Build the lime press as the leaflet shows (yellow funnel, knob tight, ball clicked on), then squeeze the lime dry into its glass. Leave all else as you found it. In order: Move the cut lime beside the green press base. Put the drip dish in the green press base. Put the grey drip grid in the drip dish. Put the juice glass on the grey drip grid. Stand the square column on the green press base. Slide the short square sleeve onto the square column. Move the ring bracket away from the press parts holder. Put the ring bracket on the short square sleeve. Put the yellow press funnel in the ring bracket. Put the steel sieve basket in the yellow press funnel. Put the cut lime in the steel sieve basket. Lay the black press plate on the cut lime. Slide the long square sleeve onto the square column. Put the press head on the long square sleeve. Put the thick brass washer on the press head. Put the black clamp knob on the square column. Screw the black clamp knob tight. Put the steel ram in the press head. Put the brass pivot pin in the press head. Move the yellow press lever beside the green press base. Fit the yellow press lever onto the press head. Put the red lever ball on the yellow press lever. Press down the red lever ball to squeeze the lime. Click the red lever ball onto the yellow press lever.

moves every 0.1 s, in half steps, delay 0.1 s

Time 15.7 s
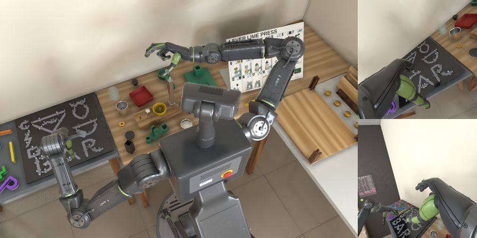C556 R473715465421540453438451562077t515500624i524590625m506594625r490540566l478539560e600708472 L380779413503600500538499408096t515512623i521394624m504394625r487393622l472396602e402788343

R544524574494526477500t500506500i500496500m500495500 L560426543504508491500e459404499
R542534574494528477500t500501500i500499500 L558426546504510491500
R542544572494528477500t500512499i499493500m500495499r500500498l500500499 L558426544504510491500
R539548569494524477500t500502500i500498500m500499500r500500499l500500499 L557428540504508491500
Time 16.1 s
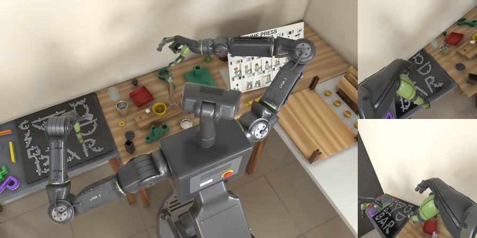C556 R482722482421552467445465576063t515508624i524585625m506587625r490540566l479539560e607702463 L393763423509600501532498405096t515512623i521394624m504394625r487393622l472396602e392765340

R534546558495520481500t501515499i500493500m500492499r500500498l500500498 L550438536504506493500
R528544549498518482500t500495500i500503500m501500500r500500501l500500501 L542446531503506493500
R525542545498518484500i500503500e493488496 L540448532503506493500
R529548553496520482500e501510512 L546440536504506493500
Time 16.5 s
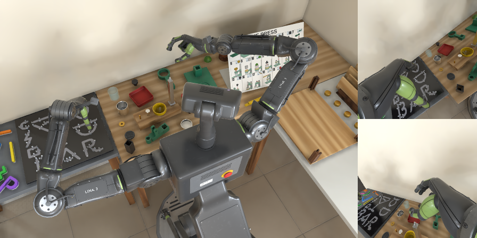C556 R489733495426563477452475584052t515515624i523582625m506582625r490540565l478539559e606696457 L403751430514599502527498404096t515512623i521394624m504394625r487393622l472396602e392736337

R536560567495524479500e500520518 L553432543506508492500
R539566571494526477500e499524523 L560428545504510491500
R539564571494524477500e499532529 L560426543504510491500
R537562569495524479500e500538533 L555428540504508491500
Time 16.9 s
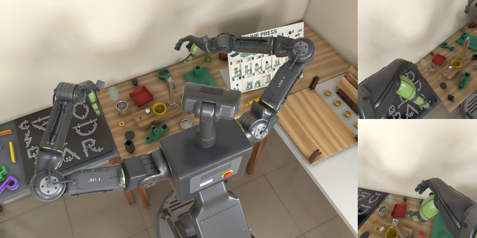C556 R497747509434574486465485592060t515509624i524584625m507584625r490540566l478539560e606700461 L415736440520598503521499402096t515512623i521394624m504394625r487393622l472396602e398712341

R537562567497524478500e496542536 L550436537503506493500
R537562567497526478500e492544537 L539452528503506495500
R537564569494526477500e488544538 L526468516503504495500
R537562567494524477500e484546537 L510484506
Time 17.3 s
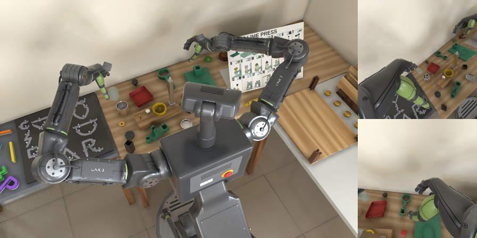C556 R506762525445584495481494598060t515509624i524584625m507584625r490540566l478539560e606709469 L424724447525597504516500401096t515512623i521394624m504394625r487393622l472396602e403699349

R537562567497524478500e482546535 L502494500
R537564567497526478500e476550537
R535562568494526477500e467540535
R534562566494524477500
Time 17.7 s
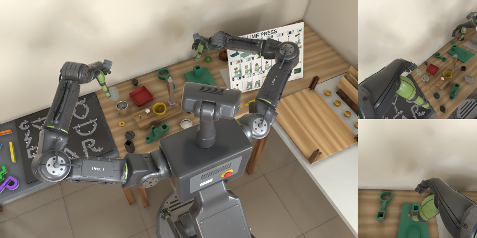C556 R514777541460592500499500600060t515509624i524584625m507584625r490540566l478539560e602720477 L425723448526597504516500401096t515512623i521394624m504394625r487393622l472396602e404698350

R534562566497524478500e455526529 L500498498
R535564568497524478500
R537564567495524479500
R535562568495524479500
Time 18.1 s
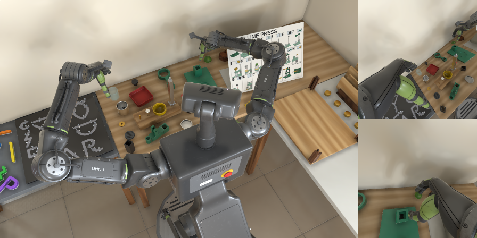C556 R523792556477597502517502598060t515509624i524584625m507584625r490540566l478539560e591726484 L425723448526597504516500401096t515512623i521394624m504394625r487393622l472396602e404698350

R537564567496524476500
R534562566497524478500
R531556562497522480500
R523542546498516484500
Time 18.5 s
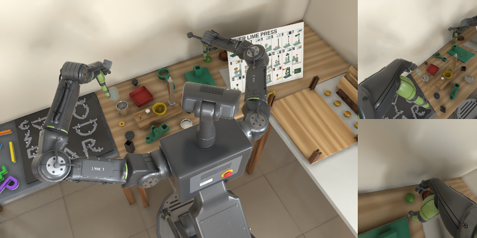C556 R531806571494600501535502594060t515509624i524584625m507584625r490540566l478539560e576734490 L425723448526597504516500401096t515512623i521394624m504394625r487393622l472396602e404698349

R515526529500512490500
R508510515
hold
R501496498
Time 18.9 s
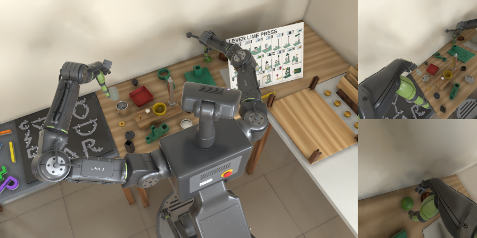C556 R534812577500600500542500591060t515509624i524584625m507584625r490540566l478539560e564743491 L425723448526597504516500401096t515512623i521394624m504394625r487393622l472396602e404698349

hold
hold
hold
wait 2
R500496498 L503496495
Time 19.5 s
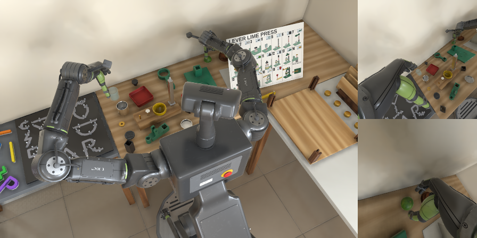C556 R534812577500600500542500591060t515509624i524584625m507584625r490540566l478539560e564742491 L425723448526597504516500401096t515512623i521394624m504394625r487393622l472396602e404698349

hold
R500496498
hold
hold
R498520499t500502500
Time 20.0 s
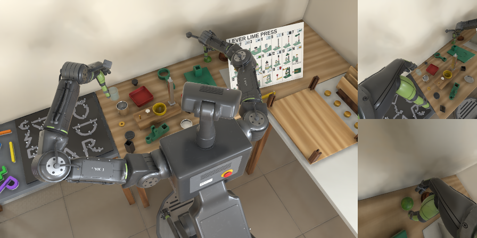C556 R534812577500600500542500591060t515509624i524584625m507584625r490540566l478539560e564742491 L425723448526597504516500401096t515512623i521394624m504394625r487393622l472396602e404698349

R496540499498500500500t500508500i500497500m500497500r500500499l501500499
R498546499t500502500i500499500m500500501r501500500l501500500
R500538500i500498500m500499500r501500500
R500528498r500500501
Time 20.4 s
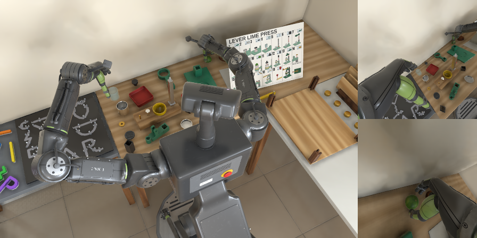C556 R533820577500600499542501591054t515513624i524583625m507583625r490540566l479539560e562747491 L425723448526597504516500401096t515512623i521394624m504394625r487393622l472396602e404698349

R501516498r499500500
hold
R501504498i500501500
Rm499500501
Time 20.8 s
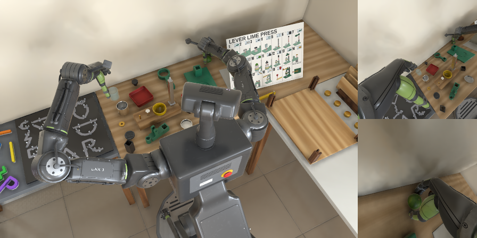C556 R533823577500600500542500591055t515512624i524582625m507582625r490540566l479539560e560750491 L425723447526597504516500401096t515512623i521394624m504394625r487393622l472396602e404698349

hold
hold
R503500497t500505500i500495500m500495500
R505498497
R505496497t500505500i500495500
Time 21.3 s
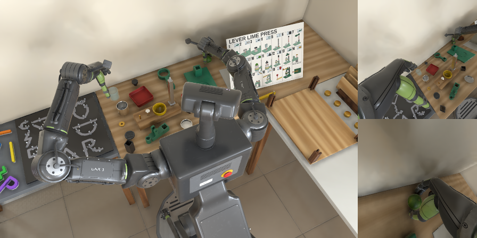C556 R533823577500600500542500591051t515514624i523580625m506580625r490540566l479539560e560750491 L425723448526597504516500401096t515512623i521394624m504394625r487393622l472396602e404698349

Rt500504500i500495500m500495500
Rt500504500i500495500m500495500
Ri500495500
Rt500499500i500495500m500495500
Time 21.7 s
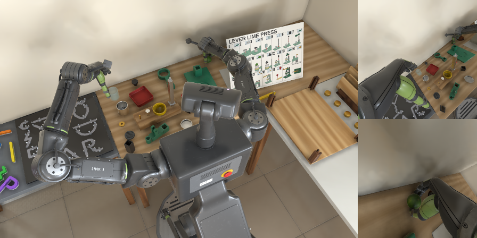C556 R533822577500600499542501591041t515518624i523574625m506574625r490540566l479539560e561750491 L425723448526597504516500401096t515512623i521394624m504394625r487393622l472396602e404698349

Rt500504500i500499500m500499500l500500499
R501498498t501513498i500496499m500496499r500500497l500500498
Rt502522496i499494499m500494498l501500497
Ri499492498m500492497r500500497
Rt501520496i499489498m500489497r500500497l501501497
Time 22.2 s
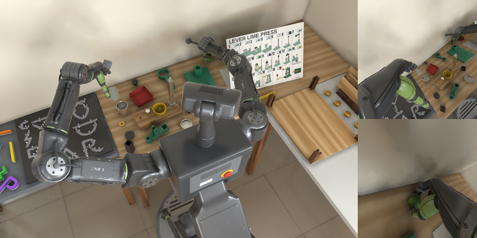C556 R533822577500600499542501591038t515520624i524573625m506573625r490540564l479539558e561750491 L425723448526597504516500401096t515512623i521394624m504394625r487393622l472396602e404698349

Ri499488498r500500497
Rr500500497l500500498
Rr500500497l500500498
hold
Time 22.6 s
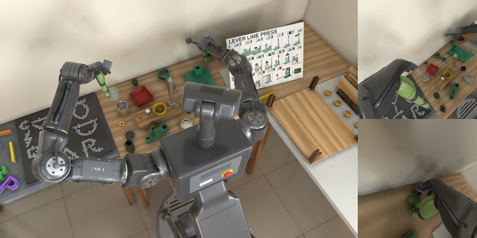C556 R533822577500600499542501591036t515521624i524572626m506571625r490540561l479540555e561750491 L425723448526597504516500401096t515512623i521394624m504394625r487393622l472396602e404698349

Rt502520495r500501497l500501498
hold
hold
R500498498r500501499l500501498
R500496498e494494499
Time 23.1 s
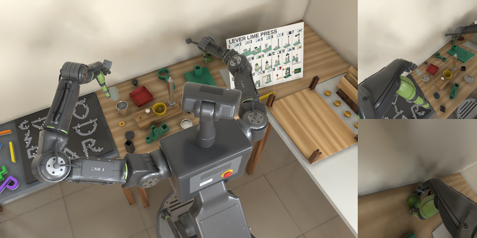C556 R533822577500600499542501591035t515521624i524572626m506571625r490541557l478541552e561750491 L425723448526597504516500401096t515512623i521394624m504394625r487393622l472396602e404698349

R501494498
R501492498r500501499
R502490500
R502486500
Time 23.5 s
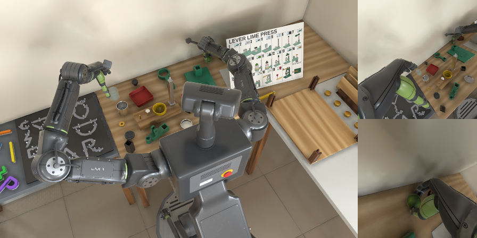C556 R533822577500600499542501591035t515521624i524572626m506571625r490542556l478542551e561749491 L425723448526597504516500401096t515512623i521394624m504394625r487393622l472396602e404698349

R501482498
R501478498
R501484498
hold
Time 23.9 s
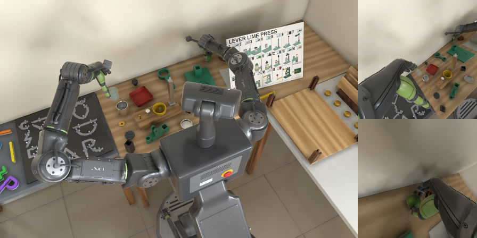C556 R533818577500600499542501591035t515521624i524572626m506571625r490542556l478542551e561747491 L425723448526597504516500401096t515512623i521394624m504394625r487393622l472396602e404698349

hold
hold
R497470486500494500500
R493444471500486500500e555460497
R490436451502476500500e574446493
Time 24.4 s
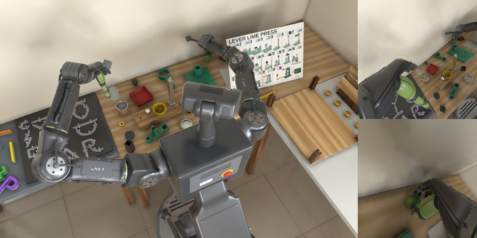C556 R532816576500600499540501592035t515521624i524572626m506571625r490542556l478542551e564744491 L425723448526597504516500401096t515512623i521394624m504394625r487393622l472396602e404698349

R486444431500468500500
R488450425500466500500
R492456424500464500500
R498458422498464500500
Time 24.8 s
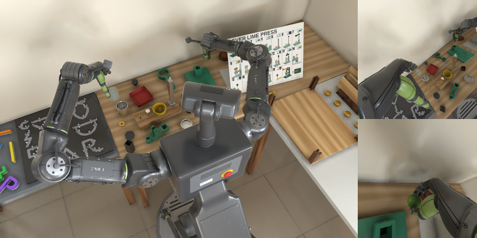C556 R530804563500600500519500598035t515521624i524572626m506571625r490542556l478542551e581733489 L425722447526597504516500401096t515512623i521394624m504394625r487393622l472396602e404698349

R504462421498464500500
R512466419498464500500e572482466
R519472417498464500500e573488462
R527478415500464500500e576500457
